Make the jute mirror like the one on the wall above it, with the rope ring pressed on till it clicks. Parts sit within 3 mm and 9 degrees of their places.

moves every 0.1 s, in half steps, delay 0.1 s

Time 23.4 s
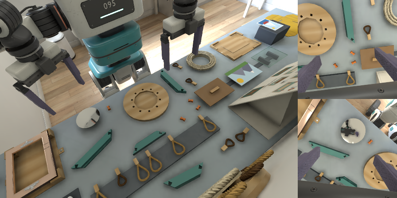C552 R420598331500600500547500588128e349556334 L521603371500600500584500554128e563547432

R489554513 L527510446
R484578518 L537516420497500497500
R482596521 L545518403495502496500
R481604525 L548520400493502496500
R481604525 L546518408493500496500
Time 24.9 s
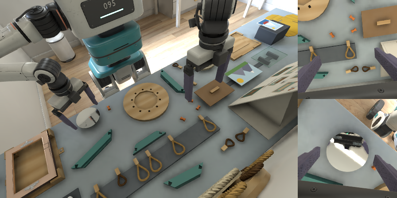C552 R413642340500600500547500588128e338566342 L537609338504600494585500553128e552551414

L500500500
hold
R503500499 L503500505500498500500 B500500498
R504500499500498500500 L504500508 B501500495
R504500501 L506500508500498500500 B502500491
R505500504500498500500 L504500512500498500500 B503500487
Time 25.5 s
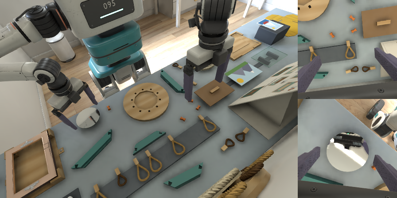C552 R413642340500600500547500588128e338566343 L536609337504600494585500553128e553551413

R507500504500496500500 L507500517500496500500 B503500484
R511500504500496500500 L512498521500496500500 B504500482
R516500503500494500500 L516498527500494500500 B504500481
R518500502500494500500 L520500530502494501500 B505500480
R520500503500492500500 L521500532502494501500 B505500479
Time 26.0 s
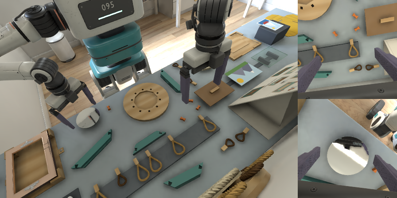C552 R410642341500600500549500587128e336567345 L534609335504600494586500551128e557551409

R521500501500492500500 L521500532500492500500 B504500480
R521500501500492500500 L523500533500492500500 B504500481
R523500501500494500500 L523500533500492500500 B504500483
R522500499500494500500 L522500528500492500500 B503500485
R520500498500494500500 L521500526502494501500 B502500488
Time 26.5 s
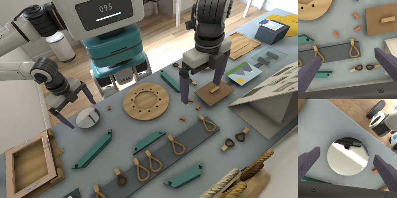C552 R410642341500600500549500587128e336568344 L534609335504600494586500551128e562552407

R518500497500494500500 L518500523502496501500 B502500491
R514500496500496500500 L515500518500496500500 B501500495
R511500497500496500500 L513500513500496500500
R509498499 L509500511e506494513
R507500498500498500500 L508500509500498500500
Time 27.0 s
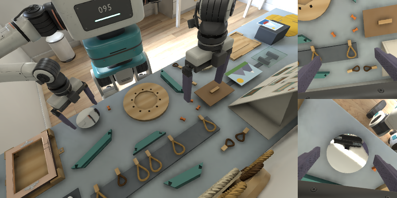C552 R413642340500600500547500588128e338569343 L536609338504600494585500553128e565551409

R505500497 L505500504
hold
R500500500
hold
hold
R502510501 L500500500
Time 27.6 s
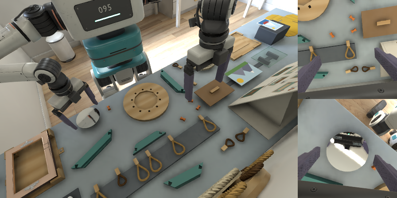C552 R413642340500600500547500588128e339569342 L537609338504600494585500553128e565551410

R502520501
R500522500
R501520498
R500514500
R500508500500500500477
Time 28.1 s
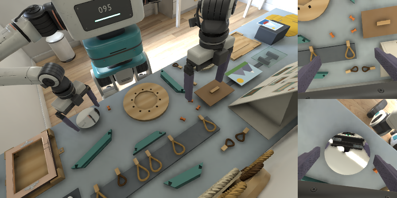C552 R413647340500600500547500588128e339571342 L537609338504600494585500553128e565551410

hold
hold
R500500500
hold
hold
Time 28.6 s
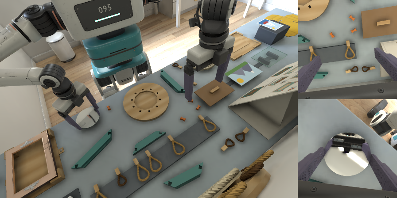C552 R413648340500600500547500588109e339571342 L537609338504600494585500553128e565551410

R502496501 L503502499500498500460
R506474502500500500496 L513510492497482501460
R517450506 L527520484496464501460
R543448516 L541530478493448502500
R568460525 L551536473491438501460
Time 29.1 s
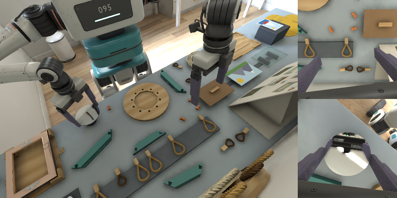C552 R418639342500600500547500588108e343569338 L542613335505600492569503573105e566553410

R583480528 L557538468492432499460
R589494530e601504451 L557540468492430499460
R590500532e602504460 L554540470491430497460
R590500532e607502470 L556538470491432495467
R590500532 L556538470491432495500
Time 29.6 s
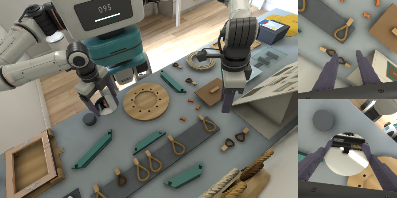C552 R443637350499600500547501588108e372570326 L558624326513599490509509599027e564558407

R590500532 L556540472491430495500
R590500532 L558540473494430494500
R589500532 L558546473494434492500
R589502530 L554558476494442492500
R585510530 L548566482496452492500
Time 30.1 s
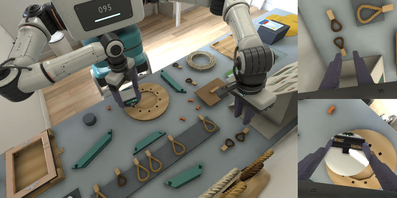C552 R468637359499600500547501588108e402571325 L574637319523597496448515584027e557564396

R570530525 L535558491497472495500
R549550516 L518542496499490497500
R527552509 L507522498
R509540503
R502522501 L501498498500500500500
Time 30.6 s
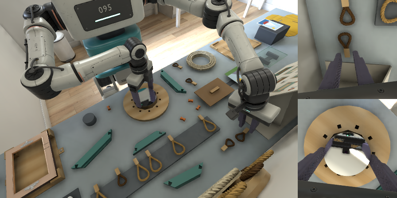C552 R480648363499600500547500588108e413577329 L579647318525597499438517576027e552570392

hold
R498500499
hold
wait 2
R498502499 L502512501
R498506499 L506522502
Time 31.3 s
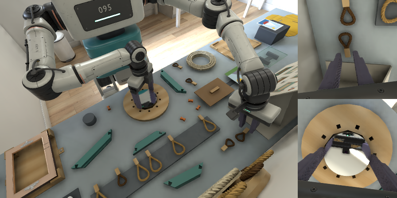C552 R480649363500600500547500588108e413577329 L579647317525597499438517576027e552570392

R500508500501500498500 L506526502
R501508498 L506524500
R500506500 L504516499498500499500
R500504500 L502510501
R500502500
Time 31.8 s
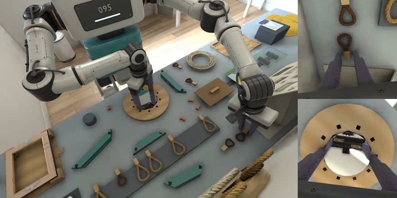C552 R479651363500600500547500588108e412578329 L580653318525597498438517576027e551573391

hold
hold
R500500500500500500510 L501500498500500500480
hold
L500500500
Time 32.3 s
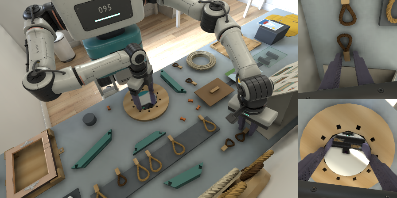C552 R479651363500600500547500588110e412578329 L581653318525597498438518576017e551573391

hold
hold
hold
R500486500500500500460 L497486501
R501460498500500500460 L491462501
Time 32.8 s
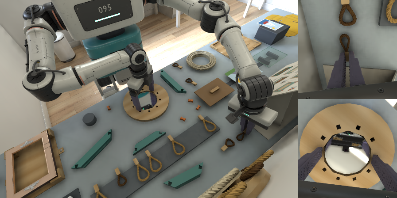C552 R479650363500600500547500588118e412578329 L580652318525597498438518576008e551572392

R497440478500504500460 L475440506500494500500
R492434447498512499460 L451426513501484503500
R490448417498518499460 L429438525501468504500
R487476394499522497460 L408466537499450508500
R487496386499526497460 L397488544499438510500
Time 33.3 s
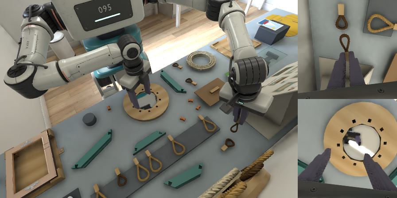C552 R477637342502600499560500580062e404570326 L562636324521598504417515554009e556564395

R486502384499526497460 L392496544499434510500e505494504
R486500384496526499476 L392502546499434510500e505496504
R486500384496526499500 L392502546499434510500
R486500384497524497500 L390502545497434509500
R486498384495524496500 L391502544495434509500
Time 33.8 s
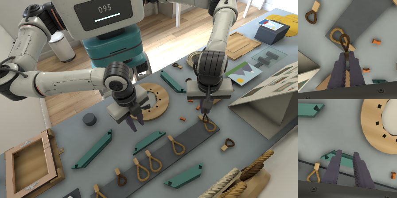C552 R473637313503600497576499565027e397569325 L535636336509599510400510500009e558564398

R487508392494524498500 L391502542496434507500
R492526404496522499500 L391502542496434507500
R494538430496514499500 L391502542494436506500
R497540465496506501500 L394502540492436506500
R501530490498502499500 L406514536492442504500
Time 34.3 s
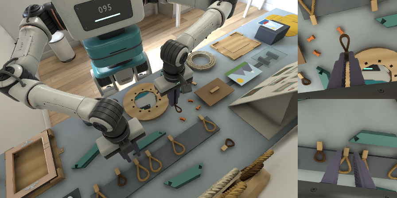C552 R471643291503600494586500552027e400572325 L505637347499600505419503442009e558567398

R503514497 L425536530495452503500
L449548519497468501500
L476544509499484502500
L492530504
hold
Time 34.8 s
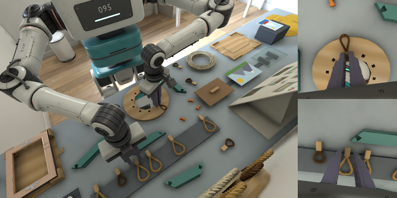C552 R471645291504600494586500552027e400573325 L493647352497600502436500423009e555573395

L500502500
hold
hold
R499512502499498502500 L501506498
R499524502499494502500 L501514498
R500528500 L500514500
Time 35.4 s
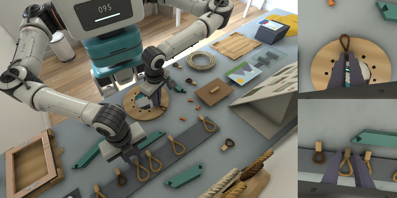C552 R471648291503600494585501553027e400574326 L493648352497600502436500423009e555574395

R501524498 L500512500
R500518500 L500512500
R500510500 L500510500
L500506500
hold
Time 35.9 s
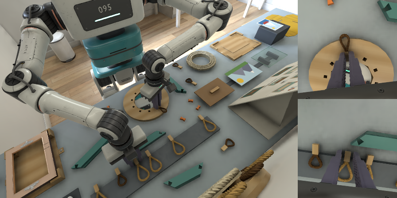C552 R471652291503600494584501554027e401576326 L493651352497600502436500423009e555575395

hold
R502500501500500500481 L500502500500500500512
hold
R500500500
hold
hold
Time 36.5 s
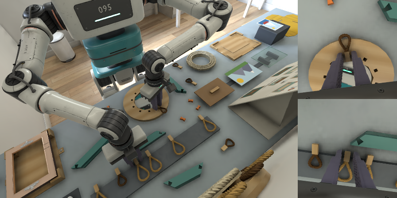C552 R471652291503600494584501554013e401576326 L493651352497600502436500423021e555575395

hold
R499484502 L503484499500500500506
R497456503 L505458497
R490436524500504500500 L520440485499516497500
R475432555500512500497 L549436466498538493500
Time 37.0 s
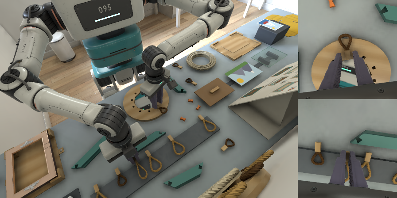C552 R470643293503600494585501553008e398572325 L495643350498600502432500426027e555571396

R470448585501518498500 L572452450497554491500
R478476604503520499500 L583478441494566492500
R501496616502520501500 L589496437492570491500e514486515
R528502617502520501500 L589500435490570492500e514486515
R549502613502518501500 L587500436487572494500
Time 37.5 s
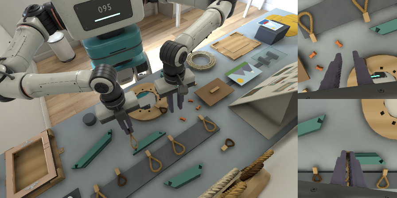C552 R468636321503600492593500536007e391570324 L518637334505600494403504478027e559565399

R561502607504514501500 L585500436487572494500
R563512595502512501500 L585500436487570496500
R555534582502512501500 L583500435486570497500
R540544558503508499500 L581500434487572500500
R521544526 L580500436487572500500
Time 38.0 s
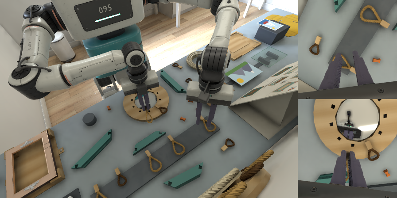C552 R483642345501600493597500525007e410574328 L541637316498598481410507544027e561567401

R506534506 L571510439487564502500
R502516501500500500500 L554528444491554503500
L539540454493542502500
L516542470496524501500
L501536484496510499500
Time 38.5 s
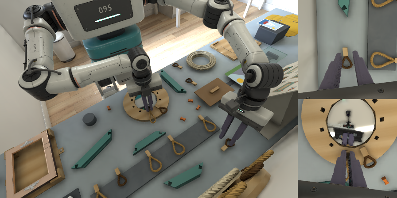C552 R484647346502600493597500525007e411576329 L555644303486596477438509578027e552573392

L498520493
hold
hold
R498506499 L495512496
R496512499 L494522494
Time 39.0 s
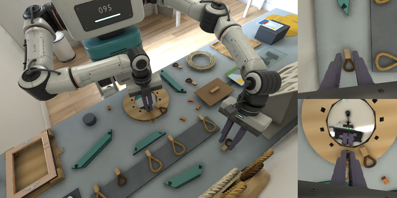C552 R484647346502600493597500525007e411576329 L555647302486596476439511578027e550574391

R496514499 L494526492502500501500
R499512497500502500500 L496522492
R501512498 L496514494
R500510500 L499508497
R500506500
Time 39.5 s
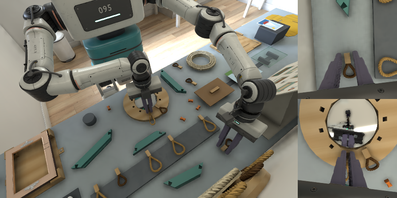C552 R484651346502600493597500524007e411578329 L554652300486596477439510578027e546577388

L500502500
hold
hold
R500500500500500500514 L500500500500500500481
hold
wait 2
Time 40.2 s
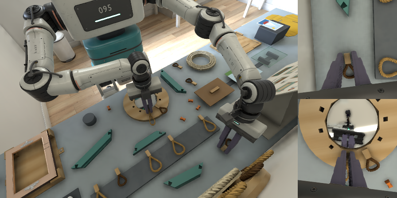C552 R484651346502600493597500524021e411578329 L554653300486596477439510578013e546577388

hold
hold
R500486500500500500506 L501488504
R497460501 L505462510
R490442486500496500500 L501438523500500500497
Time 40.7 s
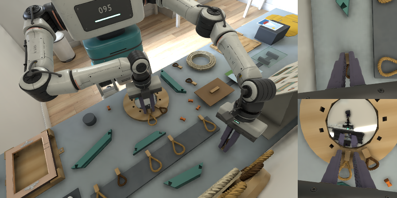C552 R484647346502600493597500524027e411576328 L554649301486596477439510578009e549575390

R477436454500492500500 L485426544
R463450427500488500500 L463440566504502499500
R455476409500486500500 L442468580507504498500
R451496399500486500500 L427492585507504498500
R453502396500486500500 L422500588508504501500
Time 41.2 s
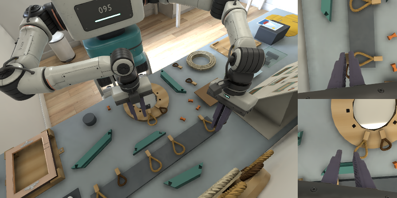C552 R473637325503600494594499535027e396570325 L542636319488597480440509580008e564569407

R453500396500486500500 L422502588508504501500
R453500396499484502500 L420502587509504499500e517492531
R452500398497484501500 L420502587509504499500e513486523
R452502398498486499500 L421502585507504498500e509494518
R456510403500486500500 L420504587509504499500e505500510
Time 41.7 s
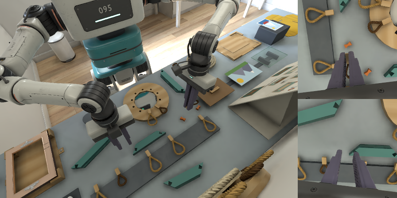C552 R460637297504600495588499548027e386569324 L521637343490598486443506582008e569567416

R465526416498488499500 L420500587508504501500e503496505
R475540441497492501500 L423504586509502499500
R487540468497496501500 L423502584509502499500
R497530489 L428514577507504498500
R501514498 L439536564506504500500
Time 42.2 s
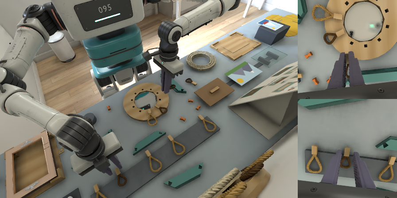C552 R454645283504600495584499554027e387572324 L500638367492599492446502584008e568567413

L456546542
L477542518
L492530504
L497514501
hold
